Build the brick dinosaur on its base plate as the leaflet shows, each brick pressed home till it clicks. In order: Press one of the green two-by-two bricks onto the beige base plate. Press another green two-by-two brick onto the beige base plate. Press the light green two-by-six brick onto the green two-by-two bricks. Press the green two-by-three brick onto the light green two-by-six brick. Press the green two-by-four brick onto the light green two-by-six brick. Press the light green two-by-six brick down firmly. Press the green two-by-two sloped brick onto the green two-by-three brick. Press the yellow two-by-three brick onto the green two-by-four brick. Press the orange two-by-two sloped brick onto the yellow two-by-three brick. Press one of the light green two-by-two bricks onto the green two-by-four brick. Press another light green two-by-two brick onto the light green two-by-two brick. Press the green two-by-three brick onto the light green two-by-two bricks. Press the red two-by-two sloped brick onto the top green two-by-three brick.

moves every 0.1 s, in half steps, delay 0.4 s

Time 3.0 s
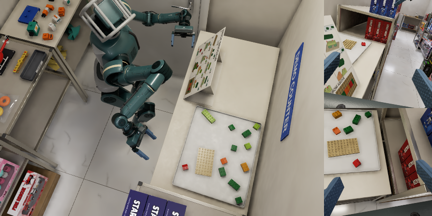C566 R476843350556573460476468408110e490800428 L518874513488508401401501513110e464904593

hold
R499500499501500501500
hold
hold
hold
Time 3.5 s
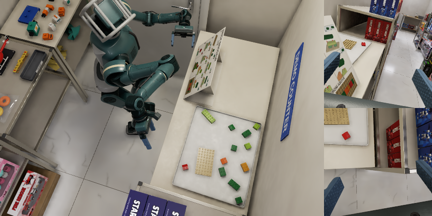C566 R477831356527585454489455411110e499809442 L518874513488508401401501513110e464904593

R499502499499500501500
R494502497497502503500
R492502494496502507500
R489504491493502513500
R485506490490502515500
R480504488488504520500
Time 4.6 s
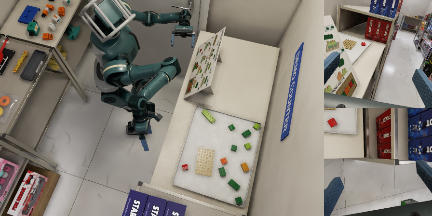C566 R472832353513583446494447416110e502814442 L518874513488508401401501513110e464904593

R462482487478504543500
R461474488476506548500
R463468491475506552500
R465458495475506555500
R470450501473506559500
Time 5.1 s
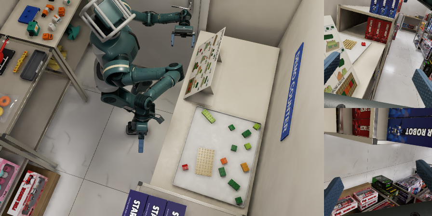C566 R463831349486572432510433427110e506826441 L518874513488508401401501513110e464904593

R477444505472506560500
R489438508471506562500e490594484
R501434510469506560500e483598480
R515436507466504557500e475596477
R528440503465500553500e468594470
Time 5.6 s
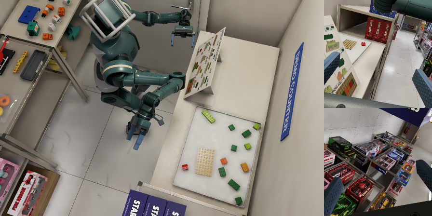C566 R454820347453538420542430442110e509846440 L518873513488508401401501513110e464904593

R540446498461494546500e458592462
R548452490457488539500e448590455
R556462480457480530500e439582445
R561470474457472525500e428576436
R564474474457464519500e418566432
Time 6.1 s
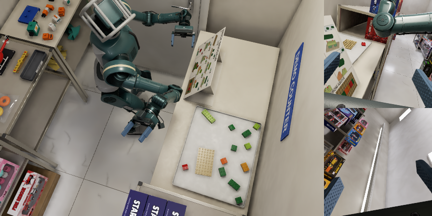C566 R457803349445484418574446461110e504871434 L518874513488508401401500513110e464904593

R564476477462458515500e412552432
R567476483463452513500e408540430
R568478493466448514500e405530430
R571478504469446516500e404518432
R573480516471446516500e402504436
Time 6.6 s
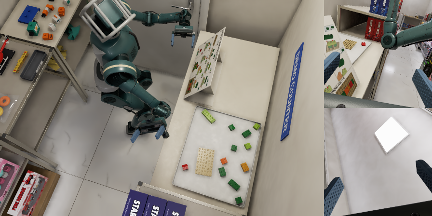C566 R475793343477438425591458507110e482895415 L518873513488508401401501513110e464904593

R574484528473448521500e404494440
R571490542473456526500
R571496559467468535500
R572508575457484542500
R572528589443502547500
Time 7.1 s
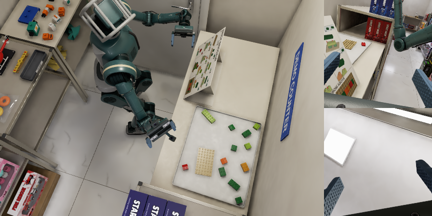C566 R492787344516419443581478555110e462899401 L518873513487508401401501513110e464904593

R575554600428518552500
R577580603414528558500
R575606595407532559500e435488490
R566628580406532558500e443492496
R555640560408528555500e449492499
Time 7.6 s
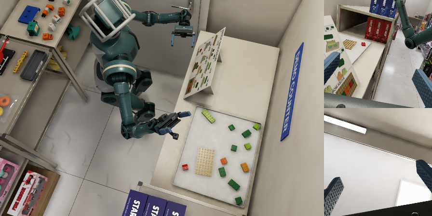C566 R511790364555418482569532565110e440895390 L518874513487508401401501513110e464904593

R542644540413524554500e451488498
R528646523417520552500e453486498
R515646510423516549500e456484498
R503640497427512548500e460482499
R490632487431510550500e463482499
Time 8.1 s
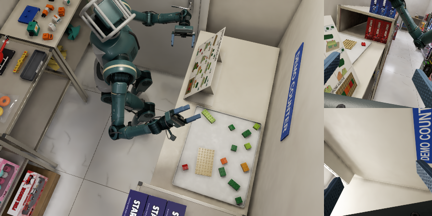C566 R529822386590459517543590489110e424892387 L518873513487508401401501513110e464904593

R481622477437508547500e468480498
R472610471443506544500e469480497
R467598468448504541500e472480497
R464584465454504539500e476482498
R462572464458502535500e480484500
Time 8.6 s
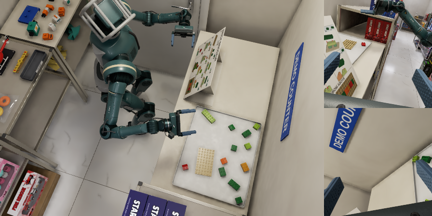C566 R530860386598516514499568427110e412888387 L518873513487508401401501513110e464904593

R462558467464502532500e482484498
R464548471470502529500e484486498
R469536474476502524500
R474528478481502518500
R481522483486500514500
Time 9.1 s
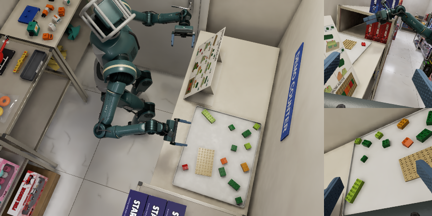C566 R521883377586551495479525405110e405883387 L518873513487508401401501513110e464904593

R486514488490500510500
R493506493494500506500
R497502497
hold
hold
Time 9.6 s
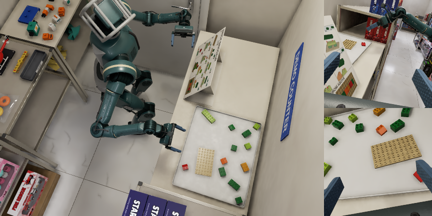C566 R514892370575563483476502403110e401880386 L518874513488508401401501513110e464904593

hold
B499499502
B498495507
B497490514
B495485522
B493480529
B491476535
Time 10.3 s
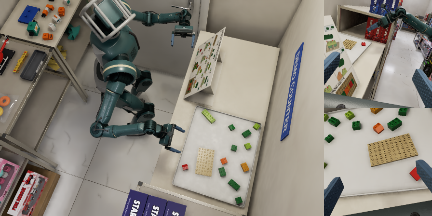C566 R513892370574564482476500403110e401880386 L518874513488508401401501512110e464904593

B490472540
B490469545
B489466549
B488464552
B488463553
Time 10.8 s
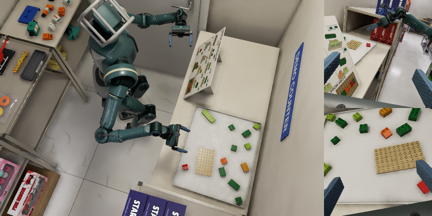C566 R523892370576564488484500401110e410880376 L515873513496508400400501504110e454904588

B488462555
B488462555
B488463554
B488464553
B488466550
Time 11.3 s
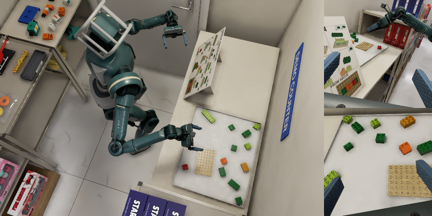C566 R542892374577564502503500400110e430880359 L508873513515508401401501485110e435904575

B489468545
B490471541
B492476535
B493480530
B494484523
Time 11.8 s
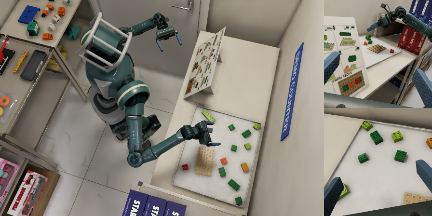C566 R563892381575564518523500403110e456880345 L502873511534508406406501466110e417904557

B496489516
B498494509
hold
hold
hold
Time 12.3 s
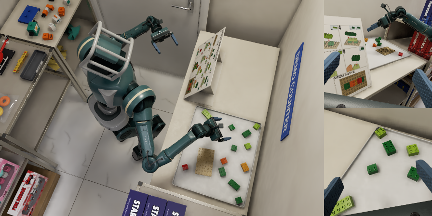C566 R574892388572564527535500406110e473880338 L498874509546508411411501454110e408904544

hold
E499500
E484500
E456501
E426502
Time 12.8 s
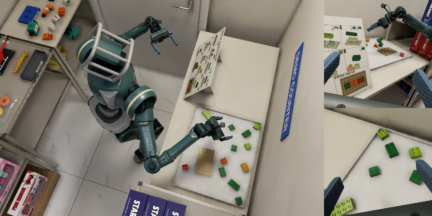C566 R576892389571564528536500407110e475880338 L497874509547508412412501453110e407904542

E408502
E412502
E436501
hold
hold
hold
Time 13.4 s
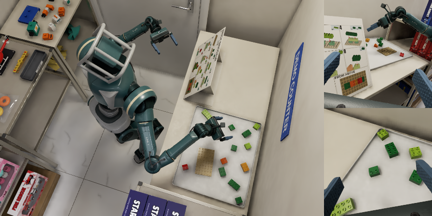C566 R576892389571564528536500407110e475880338 L497874509547508412412501453110e407904542

hold
hold
hold
R506492471500510500493e500520510 L474494504503496500493
R512486442500520500483e498528514 L445490510505494504479
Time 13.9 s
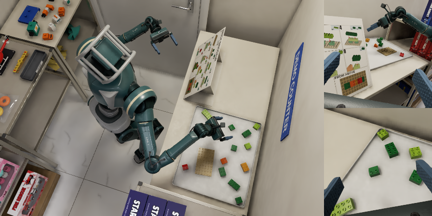C566 R576892389571564528536500407110e475880338 L497874509547508412412501453110e407904542

R513490422500528503500 L423498513506490505500
R517500414500534503486 L410508515509488506477
R517506414498538501500 L404518517510486507500
R514508421498538501487 L405522519510484507474
R512508425498536501500 L405526519511484509500
R513508429500536503488 L407528518511484509482
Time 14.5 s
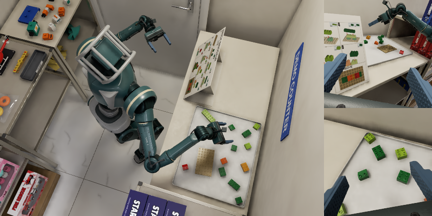C566 R578890379574565519524501403093e475883339 L487872510551512415414500449089e396904544

R511510430501536502500 L407530518513482511500e376474464
R509512434500536500488 L406534520513480511500e383474446
R509512434498538501500 L407538525511482512500e392480432
R511510436500538503494 L411542530511482512500
R509512437500536503500 L416544533510484510500
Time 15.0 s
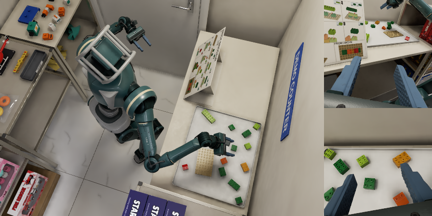C566 R582892357575566493490500400062e475884340 L462878515562524425423500436046e363901543

R506514437501536502500 L416550533510484510500
R507512438501536502500e523490501 L414552525507486510500
R507512438500538503500e527486500 L417556515507486510500
R506514437498538501500e528488502 L438554500506490508500
R506516437500536500500e528488502 L461548491503492508500
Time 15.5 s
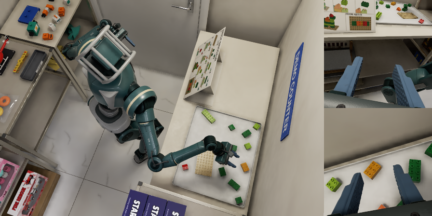C566 R585896340567568469457500410046e480884341 L437888522570538440435500424046e337897524

R506518437501536502500e528472495 L483528493
R505520435501536502500e533462494 L493510497
R507522434501536502500e534458495
R507524431501536502500e540460501
R509532427501536502500e546460506
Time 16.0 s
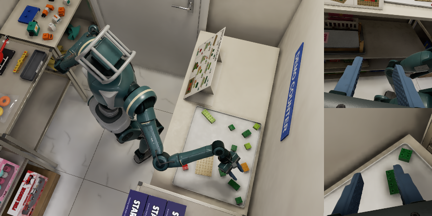C566 R587899323552569449429500429046e487882341 L420901524573547450444500417046e328896500

R509538430502534499500e551456510
R506542439500530500500e550462515
R502540459500522500500e543470516
R502526479e524482510
L500500500
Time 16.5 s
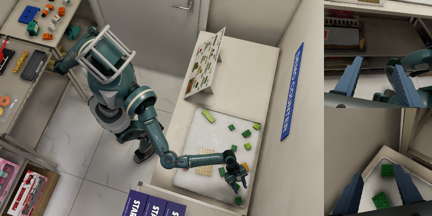C566 R589906304531570436410500457046e497871341 L419903523573547451444500417046e328896498

hold
R498500501500500500500
R500500500
hold
hold
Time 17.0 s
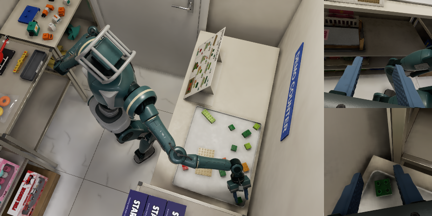C566 R590914294520570432404500472046e506864344 L419903523573547451444500417046e328896498

hold
Re500512503
Re499524506
Re499530508
Re501530509
Re500528510
hold
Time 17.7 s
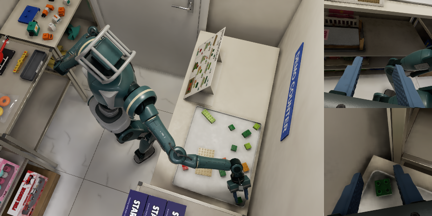C566 R590914295520570432404500472046e506865344 L419903523573547451444500417046e328896498

hold
R501518502506502501500
R501536502508502501500e512488503
R501544502507502503500e515484504
R500544500507500503500e513488505
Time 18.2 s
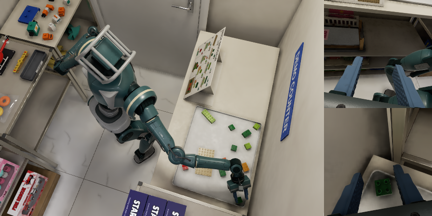C566 R590914295520571432404500472046e506872347 L419903523573547451444500417046e328896498

R500544500506500501500e515492507
R500542500e516498508
R502540499
R500536500
R500522500
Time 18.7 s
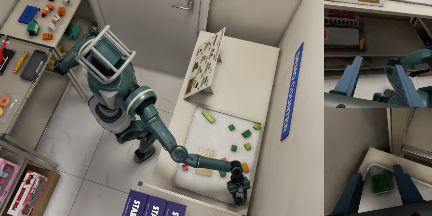C566 R590923295518575436404500473046e508869348 L419903523573547451444500417046e328896498

R500508500
hold
R500500500500500500460
R500500500500500500460
R500500500500500500460
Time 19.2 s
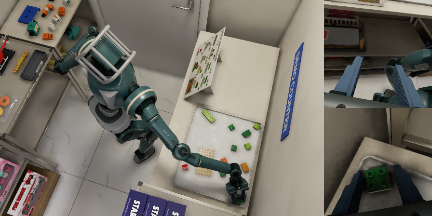C566 R590933295518575437404500473046e511871351 L419903523573547451444500417046e328896498

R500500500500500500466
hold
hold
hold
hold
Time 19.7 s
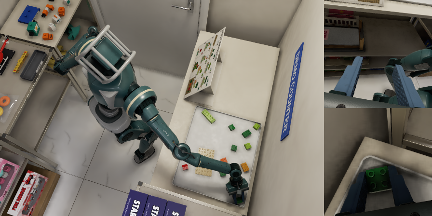C566 R590933295518575436404500473031e511871351 L419903523573547451444500417046e328896498

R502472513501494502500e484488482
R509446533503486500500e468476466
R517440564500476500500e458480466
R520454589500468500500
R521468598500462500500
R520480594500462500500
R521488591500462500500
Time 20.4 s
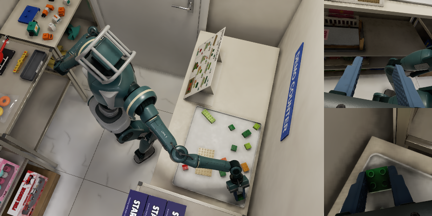C566 R591925300522576438406500467031e508869347 L419903523573547451444500417046e328896498

R521492591501460502500
R520494589501460502500
R520496586502460499500
R519498588502460499500
R517498589500462500500
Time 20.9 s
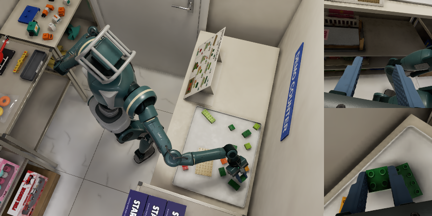C566 R597918325542575449423500436030e500869342 L419903523573547451444500417046e328896498

R519500595501462502500
R520500596501462502500e518482504
R520502604500460500500e525478507
R520506606500462500500e533474511
R518508593502470499500e534472513
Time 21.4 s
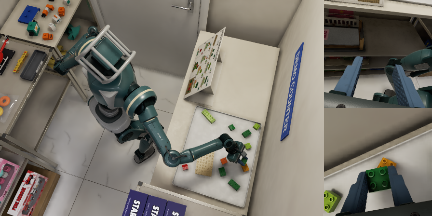C566 R601917349557575467451500413030e499870342 L419903523573547451444500417046e328896498

R513510572502480499500
R506506540
R502502513501496502500
hold
R499500498500500500500
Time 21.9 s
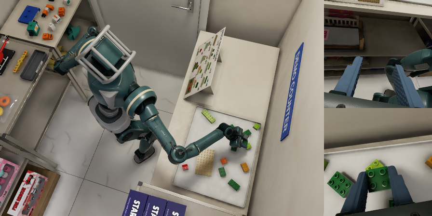C566 R606919377565575488482500402030e508862345 L419903523573547451444500417046e328896498

hold
hold
B500500499
B503503493
B508507480
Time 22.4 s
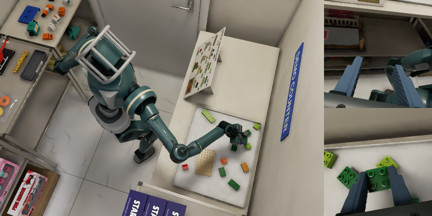C566 R606919378565576489483500401030e509861346 L419903523573547451444500417046e328896498

B514512465
R501500502 B520517452
B524521442
B528523434
B530524428
B531524426
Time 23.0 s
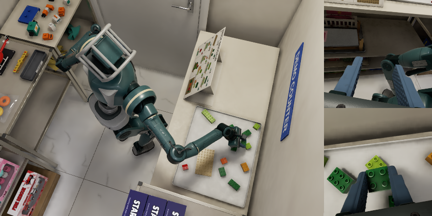C566 R603919372564576485478500403030e504861345 L424903527570547447440500420046e332896507

B530524427
B529523431
B526521437
B522518446
B516514459
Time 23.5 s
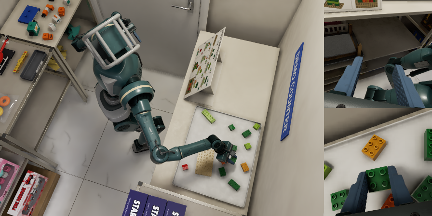C566 R585919347558576470454500411030e482861345 L449903541555547431422500438046e355896545

B511510472
B505505487
hold
hold
hold
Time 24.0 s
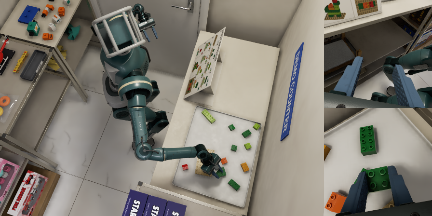C566 R564919329550576458436500423030e463861349 L474903548538547421410499456046e383896572

hold
R493484510500492500500
R482472521500484500500
R472486531500476500500
R468506539500470500500
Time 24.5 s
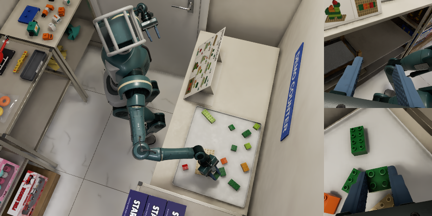C566 R561919327549576457434500425030e461861350 L476903548537547420409500458046e386896574

R468518541500466500500
R468522539500466500500
R470528535500466500500e451532518
R473534534501466498500e457530519
R478536526501472498500e469528517
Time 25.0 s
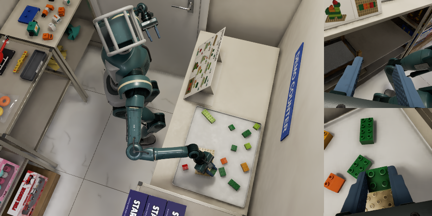C566 R556916333556575465448500415030e450869352 L476903549537547420409500458046e386896574

R484536517500480500500e480528516
R493524510502488501500e493520510
hold
R500500500
hold
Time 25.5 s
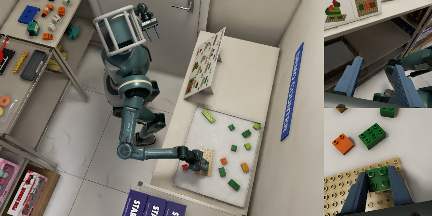C566 R548924342564575483475500403030e438876356 L476903549537547420409500458046e386896574

hold
R500504500498502499500
R499510502
R499512502498500499500
R500512500
R500508500
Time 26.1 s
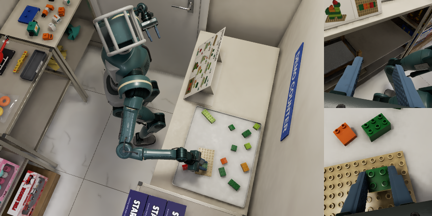C566 R547927343565575487480501402030e437879357 L476903549537547420409500458046e386896574

hold
hold
R498510499501500503500
R498520499
R497526501500500504500
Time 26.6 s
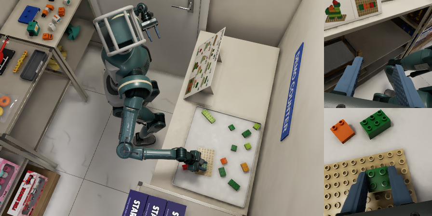C566 R547929344565575486480499402030e437880358 L476903549537547420409500458046e386896574

R496530500501502507500
R496528500
R496526500501500507500
R498514499500500504500
R498504499500500500500
R500500500
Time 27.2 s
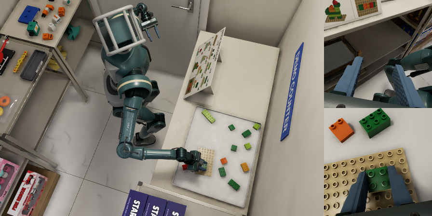C566 R547930344565575486479499402030e438880358 L476903549537547420409500458046e386896574

hold
R500500500
hold
R500500500500500500515
hold
